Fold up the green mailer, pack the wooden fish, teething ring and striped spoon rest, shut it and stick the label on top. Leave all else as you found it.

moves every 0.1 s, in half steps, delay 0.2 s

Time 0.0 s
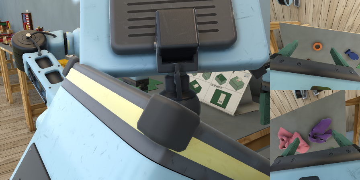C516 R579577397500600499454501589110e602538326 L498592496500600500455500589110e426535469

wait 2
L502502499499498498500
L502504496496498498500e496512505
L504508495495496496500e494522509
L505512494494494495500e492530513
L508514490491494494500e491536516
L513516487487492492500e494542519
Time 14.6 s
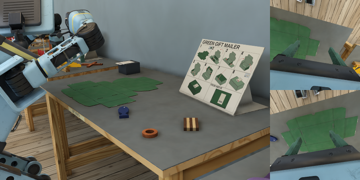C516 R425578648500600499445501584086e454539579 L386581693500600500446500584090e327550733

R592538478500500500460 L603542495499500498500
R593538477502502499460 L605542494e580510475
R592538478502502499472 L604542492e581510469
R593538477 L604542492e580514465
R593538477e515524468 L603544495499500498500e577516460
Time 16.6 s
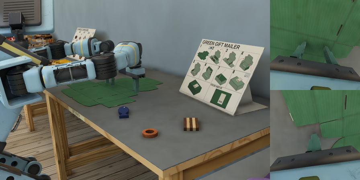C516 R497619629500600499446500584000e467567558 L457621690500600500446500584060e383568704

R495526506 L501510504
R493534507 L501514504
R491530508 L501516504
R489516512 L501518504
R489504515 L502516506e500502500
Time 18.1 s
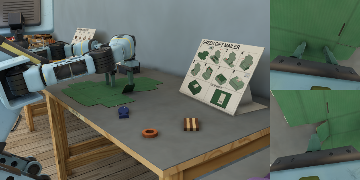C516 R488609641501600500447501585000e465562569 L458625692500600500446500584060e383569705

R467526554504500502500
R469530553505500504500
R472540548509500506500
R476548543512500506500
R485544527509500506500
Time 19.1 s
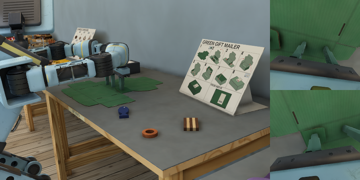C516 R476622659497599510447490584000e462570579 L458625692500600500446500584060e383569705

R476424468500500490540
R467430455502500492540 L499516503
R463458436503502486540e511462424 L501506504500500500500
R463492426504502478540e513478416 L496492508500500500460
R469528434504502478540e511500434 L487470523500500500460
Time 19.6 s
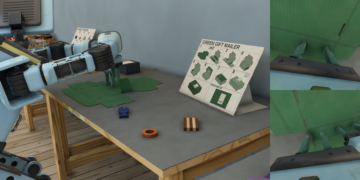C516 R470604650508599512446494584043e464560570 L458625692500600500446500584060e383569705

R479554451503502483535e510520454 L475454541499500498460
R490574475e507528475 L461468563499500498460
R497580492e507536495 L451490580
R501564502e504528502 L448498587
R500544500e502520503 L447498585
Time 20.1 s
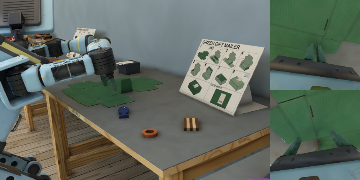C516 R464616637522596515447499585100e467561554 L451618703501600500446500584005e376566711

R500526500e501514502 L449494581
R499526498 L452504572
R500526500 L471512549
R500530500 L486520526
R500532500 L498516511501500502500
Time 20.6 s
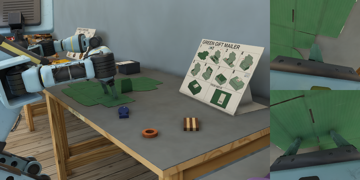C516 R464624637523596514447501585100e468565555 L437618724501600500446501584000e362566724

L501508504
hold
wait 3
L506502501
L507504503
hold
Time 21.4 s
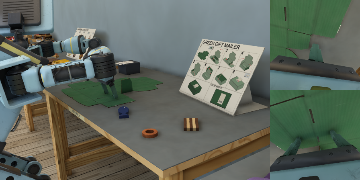C516 R464624637524596514447501585100e468566555 L436620725500600500446500584000e360568725

hold
hold
L503512498
L505524497
L507532495500502500500
L507528495
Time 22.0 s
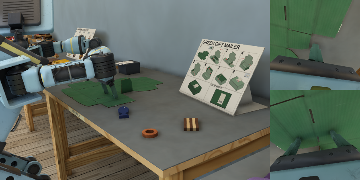C516 R464624637524596514447501585100e468566555 L436621725500600500446500584000e360568725

L508518490
L513506487
L513498487
L509486492
L509470489e507480495
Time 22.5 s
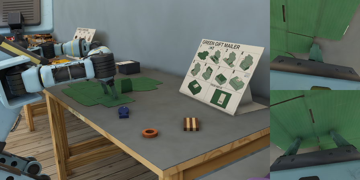C516 R464624637524596514447501585100e468566555 L437626723500600501447500585000e362571724

L513458484e507474493
L518450473e514474488
L526448463e519472482
L532458451
L536474443
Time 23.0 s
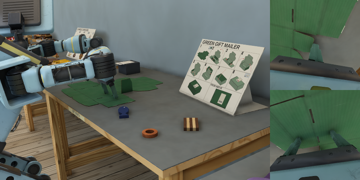C516 R464624637524596514447501585100e468566555 L439617721500600501446499584000e363566722

L540502438
L538518445497500499500
L536528446
L537532448495500496500
L534540455491500494500
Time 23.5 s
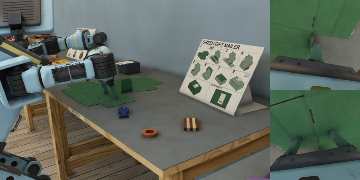C516 R464624637524596514447501585100e468566555 L447612707500600500447500585000e372563715

L528548464488500494500e513524491
L519546475489500495500
L510532486492500496500
L502506496
L494480499501502502500
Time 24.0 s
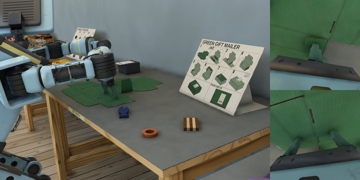C516 R464624637524596514447501585100e468566555 L455622696505600493447508584000e377569711

L476458490506510501500
L455450477507522500500
L436464464506536498500e458472534
L423488448506548498500
L417500443506554498500
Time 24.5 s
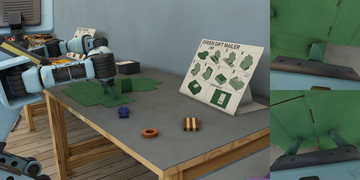C516 R464624637524596514447501585100e468566555 L449615693505600494454508589000e373566715

L416502441503558498500
L418504440503562498500e462496526
L418504440502564496500
L420506441501572494500
L425508444501578494500
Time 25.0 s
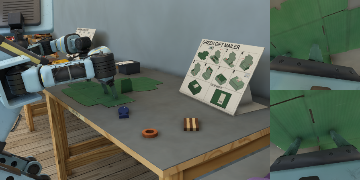C516 R464624637524596514447501585100e468566555 L427614676506600496504504600000e362564723

L431510445499580496500
L432510447498580494500e485512510
L436518449498570494500e490510507
L442526455498554497500e497510502
L459528468500530500500e504516499
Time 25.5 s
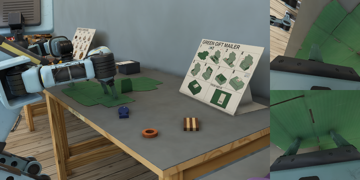C516 R464624637524596514447501585100e468566555 L405615661508599491568501573000e356566727

L476524480e508512497
L492514491498500501500
hold
hold
hold
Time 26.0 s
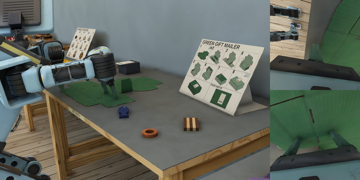C516 R464624637524596514447501585100e468566555 L395620652508599488585500553000e357569727

L507514503496500508500
L509526503492500513500
L512530504490500517500
L512526504491500516500
L516516509494500509500
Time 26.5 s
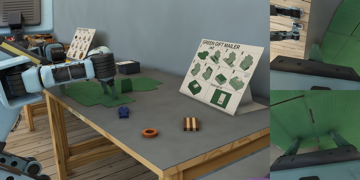C516 R464624637524596514447501585100e468566555 L395623653503599485585505553000e357572727

L521512512
L522510514
L521506512
L515498507
L513486508
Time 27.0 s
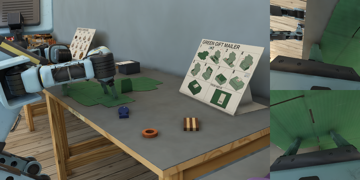C516 R464624637524596514447501585100e468566555 L398625654495598480584515552000e357575727

L516468509
L521456512502498496500
L533450516505500489500
L544448521509500484500
L555456528511498480500e501464497
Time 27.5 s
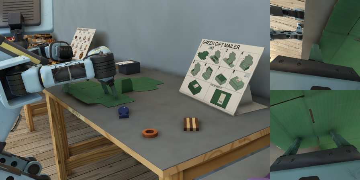C516 R464624637524596514448501585100e468566555 L399619655495598481584515553000e357572727

R497532499 L561474533509500482500e501476497
L565500535505500487500e505498497
R497532499499496506500 L565524535e509514496
L563530535e514514493
L558524535
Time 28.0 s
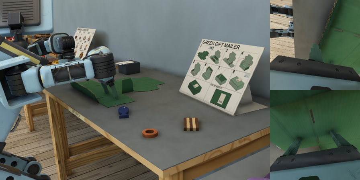C516 R464624637525596515448500585100e468566555 L411610662506599488585501553000e358565726

L551532533
L544544528
L531544520
L520538515
L516534513
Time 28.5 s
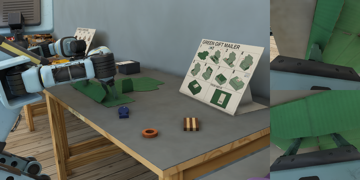C516 R464624637524596514448501585100e468566555 L424617670507599488585500553000e361570724

hold
hold
hold
hold
hold
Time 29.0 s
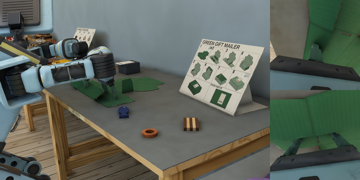C516 R464624637525596515448501585100e468566555 L425619671507599488585500553000e362571724

hold
hold
hold
hold
hold
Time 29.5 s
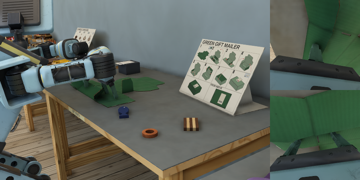C516 R464624637525596514448501585100e468566555 L426619671507599488585500553000e362571724

hold
hold
hold
hold
hold
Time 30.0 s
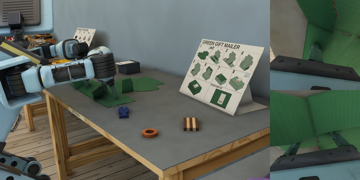C516 R464624637525596514448501585100e468566555 L426620671508599488585500553000e362572724

hold
L503510505
L498498501
L491484497
L471468486
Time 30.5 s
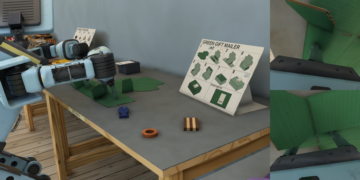C516 R464624637525596514448501585100e468566555 L426621671508599488585500553000e362572724

L451462475
L434476470e475478513
L420498479
L417518513
L422530549
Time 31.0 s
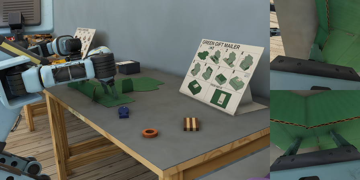C516 R464624637524596514448501585100e468566555 L416613666508599488585500553000e358567726

L435532571
L454526578501500502500e408516529
L487516580e434506516
L520508576e470504506
L552502559e511502498
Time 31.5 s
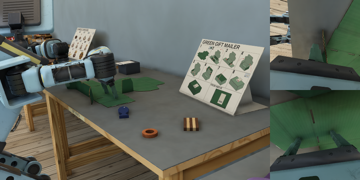C516 R464624637524596514448501585100e468566555 L396619678508599488585500553000e336572735

L573502540e542500491
L583500508498500501500
L582502478
L568502451
L551500433
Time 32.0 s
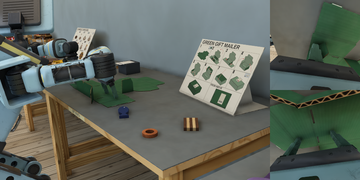C516 R464624637524596514448501585100e468566555 L410620691507599488585501553000e340572734

L523500424e552494477
L497502422e536492482
L484502441e518494490
L482500466500500500500
L490488485
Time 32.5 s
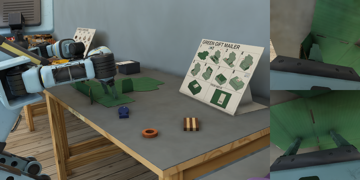C516 R464624637524596514448501585100e468566555 L419620673507599488585500553000e356571727

R501532502 L502472499
L508442512498494501500
L508420522499486503500
L492422535499478503500
L477438545499470503500e463462513
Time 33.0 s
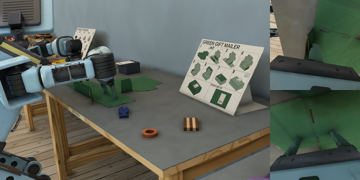C516 R463624637523596514445501584100e468566555 L418613670508599488583500555000e357568726

L471472549501466504500
L477502545502464503500
L497526534501466504500
L516538520499470503500
L529542517499474503500
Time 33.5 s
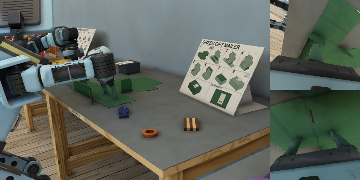C516 R463624637523596514445501584100e468565555 L412600680508599491565502576000e349561730

L534538518501478502500
L534526518501480502500
L532514519501478504500
L541486525499472503500
L555466530499466503500e531474481
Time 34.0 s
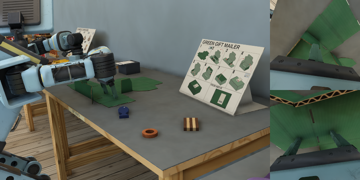C516 R463624637523596514445501584100e468565555 L418608685508600493545502589000e351564729

L566466540501458504500e539470476
L575482546502450506500e548480467
L583492550501444504500e554488463
L584496552501444504500e563490454
L580496549502446506500
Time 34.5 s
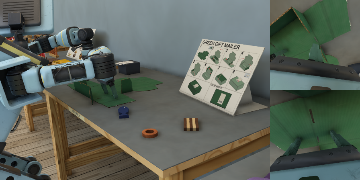C516 R463624637523596514446501584100e468566555 L433602695505600496510503599000e361560723

L577496544501450504500
L565504538501458504500
L551516533501466504500
L545522527501472502500
L540530523501476502500
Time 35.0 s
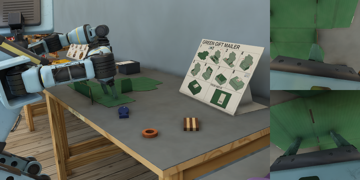C516 R463624637523596514446501584100e468566555 L453600707501600499463502593000e377558708

L530552516501484502500
L517572508
L508564504
L505540504
L504520502
